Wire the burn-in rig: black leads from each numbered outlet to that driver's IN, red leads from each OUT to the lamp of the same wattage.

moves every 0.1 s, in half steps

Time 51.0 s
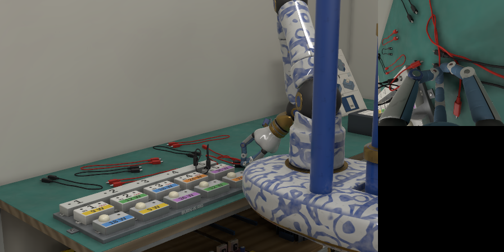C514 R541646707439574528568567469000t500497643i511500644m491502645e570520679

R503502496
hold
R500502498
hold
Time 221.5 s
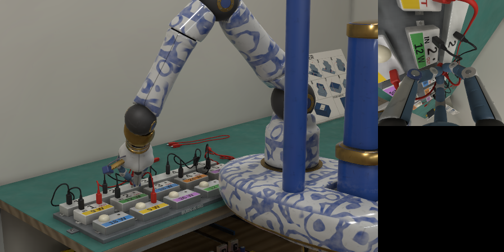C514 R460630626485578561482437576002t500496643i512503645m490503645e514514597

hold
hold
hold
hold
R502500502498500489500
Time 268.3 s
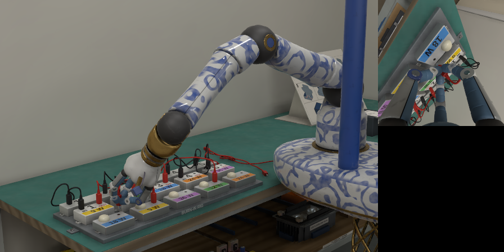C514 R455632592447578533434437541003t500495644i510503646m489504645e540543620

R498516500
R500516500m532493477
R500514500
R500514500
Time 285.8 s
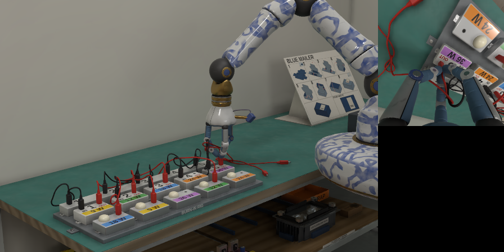C514 R521632686499600500429499429001t500495645i508506646m491505646e584520705

R502512502
R502510502
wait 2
R500504500t500513492i481488487m519489487
R500498500t500502496i492494493m509495493
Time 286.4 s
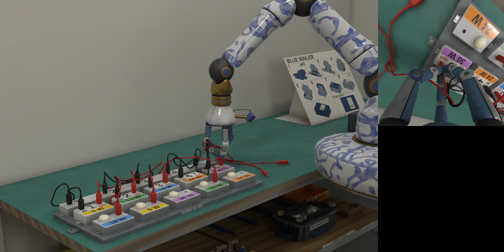C514 R521632686500600500429499429002t500494646i508506647m491506646e584520705

R500488500t500490500i504501499m497501499
R500476500t500487501i509503500m492504500
R500460500t500487502i510505501m491506501
R502452500498504500500t500493501i507504501
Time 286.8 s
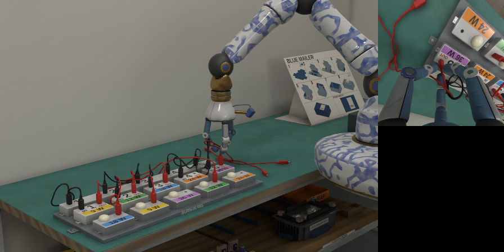C514 R521629686500600500429500429014t500484646i513507646m487507646e586518704

R507444505493526496500m497502501
R514446511485550495500t500501500
R525464517478570489500i500500501
R536488526475580485500m501499500
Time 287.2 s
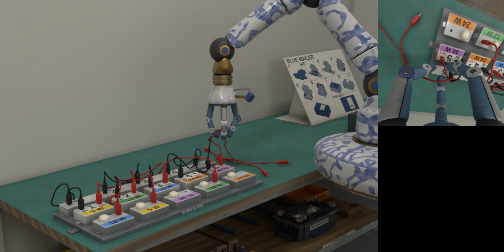C514 R524617687502599490410497456024t500481646i518510646m482511647e592513705

R543508531473584480500e525502536
R547520532474582476500
R553528533473582470500
R553534533476580467500
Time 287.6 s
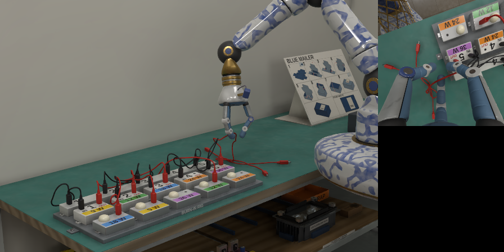C514 R534620694506595469402512516023t500481646i517510647m483510647e597514712

R553540533477580463500
R551542531477576461500
R552546527478574455500
R551548522479572451500i499500499m500499499
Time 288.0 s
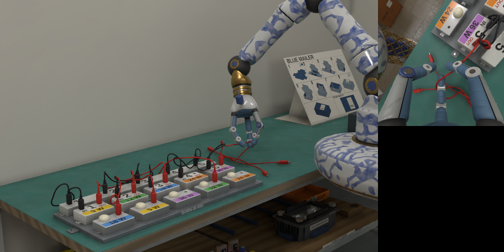C514 R545629699510586449434544561023t500481646i518510647m484510647e597519721

R544550513481566451500
R538550504483558452500m499498500
R526542493489540465500i497501499
R515530489494520480500i495503499m497499501
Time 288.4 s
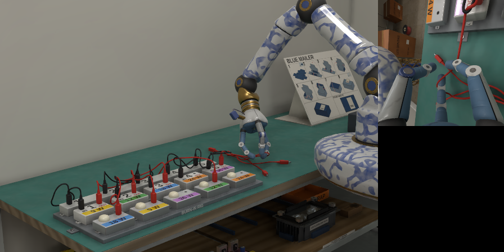C514 R553639700512575435481566573022t500481646i521506647m486510646e594527727

R508516491498508491500i494505499m496499501
R505508497i493506500m495499501
Ri493507500
Ri493507500m495499501
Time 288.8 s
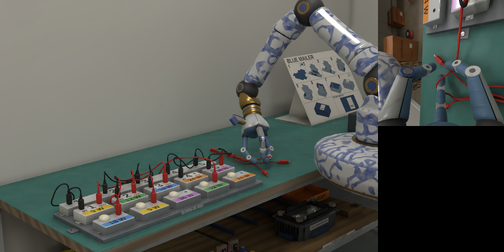C514 R554641698512574434487567573022t500481646i518507647m484509646e593529728

Ri494507499
hold
hold
R496496501513498496500
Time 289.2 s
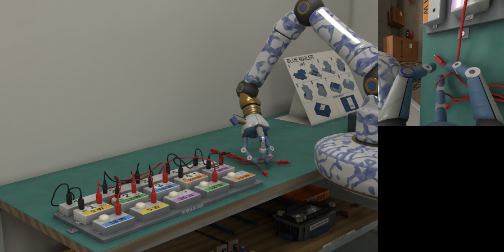C514 R554641698512574434487567573022t500481646i516510646m482509647e593529728

R492490498526498491500m498500500
R489486496533498488500
R486484497535498487500i498504500
R484484501535500487500i499502500
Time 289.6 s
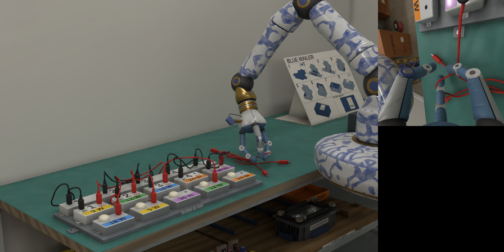C514 R552639699518585451491551585023t500481646i513513646m482510647e590522716

R482482498537500487500i501501500
R480480498539500487500i502499501m500500501
R480482498537498487500i503499501
R482482498537498487500i503497501m501500500
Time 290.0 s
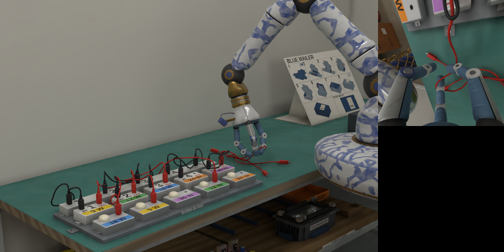C514 R548635699527593475495527596024t500481646i515513646m481510647e585517702

R484484499537500487500m502500499
R484486499537500487500
R486488499533500488500i501499500
R490490500520500492500
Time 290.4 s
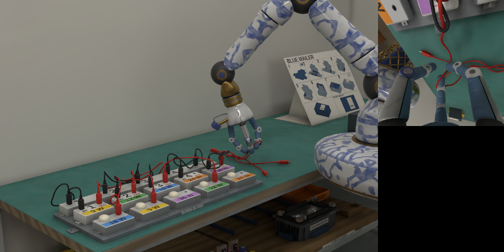C514 R545632700535594500496502600023t500481646i517510647m483510647e581517690

R494492501
hold
hold
hold
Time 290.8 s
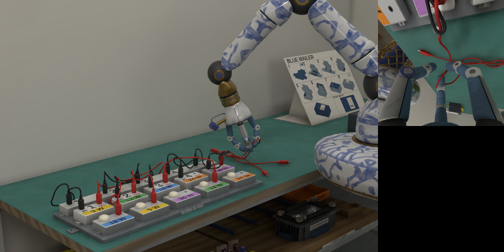C514 R544631700536593503496499600023t500481646i517510647m483510647e580517689

R489494504t500494500i505503500m495503500
R478490510t500488500i510505500m489506500
R469486514t500484500i514508500m485509500
R464484517m489506500
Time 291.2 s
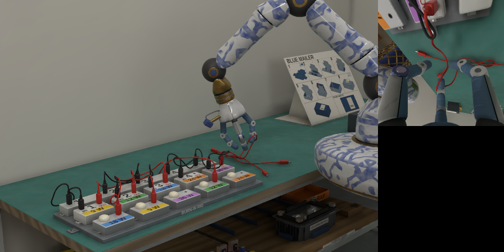C514 R539629702536593503496499600048t500468647i527515647m472516647e579519690

R464482517i506504500m494503500
R464484515
R469486514
R475488511
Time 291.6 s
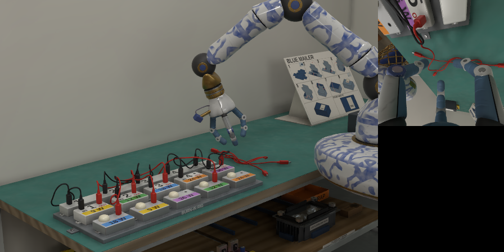C514 R532626705536593503496499600056t500464647i531518647m469518647e576522691

R482492509
R489494506
hold
hold
hold
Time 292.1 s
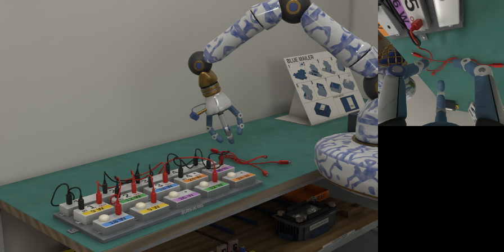C514 R529625706536593503496499600056t500464647i531518647m469518647e575524691

R509500498493500503500t500505500i495497500m505497500
R518502493486500507500t500511500i490494500m510495500
R528504491478500510500t500512500i489494500m511494500
R535508489469500510500t500512500i490494500m511494500e536480544
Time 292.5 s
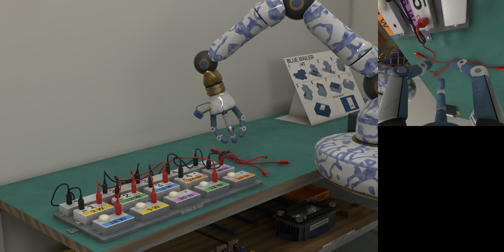C514 R533625705532594494496508600038t500473647i523514647m476514647e578521694

R539510489465500511500t500503499i495497498m504498498
R543514488463500513500t500508497i488493495m511494495
R544518486460500514500t500501500i499499500m501500500
R544522486460500514500t500506498i493496497m507496498
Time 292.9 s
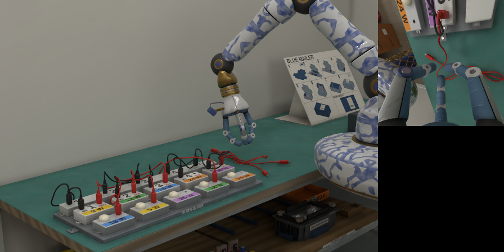C514 R541628702524592469494533594018t500481645i514508644m485509644e586518705

R541524488463500513500t500510496i489493494m512493494
R541524488463500511500t500498501i501501501m498501501
R539524487465500511500t500502500i497498499m503498499
R535524491469500512500t500494504i509505505m492505505
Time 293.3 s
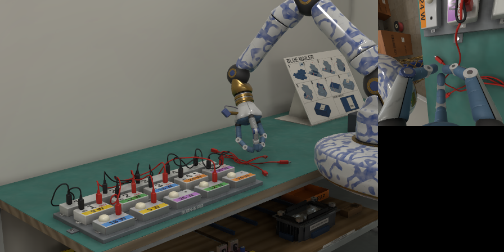C514 R550633698516582446490556582012t500484645i511506644m488507644e591521717

R526522491476500509500t500497502m495503503
R522518492480500506500
R513508496489500504500
hold
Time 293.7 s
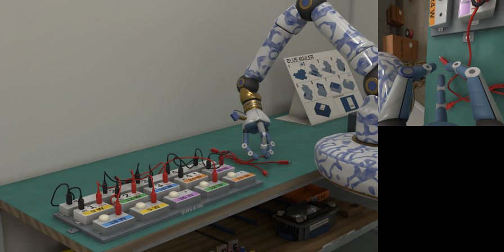C514 R554637696512575435486566573022t500481647i516509646m484510646e594525724

R500500500
hold
hold
hold
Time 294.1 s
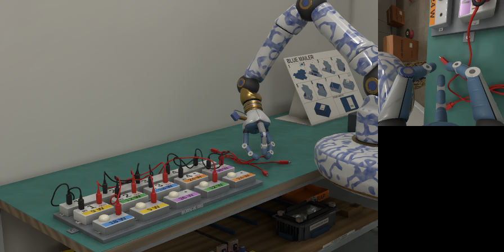C514 R554637696512575435486566573022t500481647i516509646m484510646e594525724

R503518484498498500500
R506536469498496500500
R504542468
R503538476
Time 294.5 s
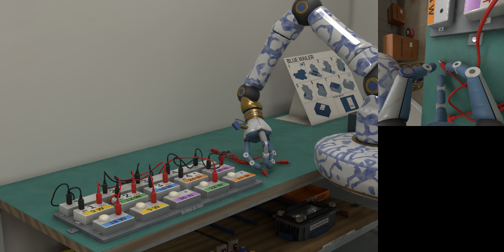C514 R555644691514574434485567572022t500481647i516509646m484510646e591528725

R503530486
R503520495
R502510498
hold
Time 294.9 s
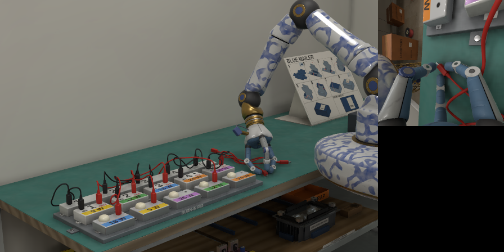C514 R556647690514574434485567573020t500481647i516507646m484507645e589531726

Ri500503501
Rm498503502
Rt500503500i498502501m500502502
R500506498t500505500i496500501m503500501
R500508498t500505500
R500508500t500505500i496500501m504500501
Rt500505500i496501501m504501501
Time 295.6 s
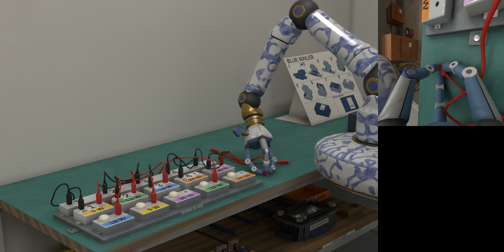C514 R556648690514574434485567573011t500486647i513503646m487504645e589532726

R500506498t500505500i500504501m499504501
Rt500505498i494501498m505501498
Rt500512492i484495491m515495491
Rt500515490i480492488m520492488
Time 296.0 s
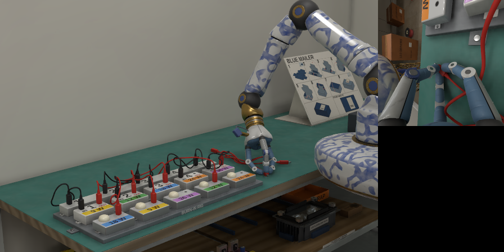C514 R556648690514574434485567572007t500489646i511503645m488503645e589532726

hold
Ri480492488
Rt500514493i479492487m520492488
Ri478492486m521492487
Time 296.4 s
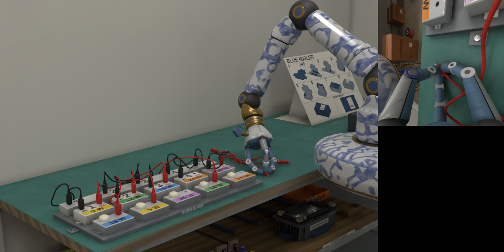C514 R556648690514574434485568572005t500491644i511502645m489502645e589532726

Rt500514492i477491485m522491485
Rt500515492i476491484m523491485
Rt500516491i476491483m524491484
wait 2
R500504500
R500498500
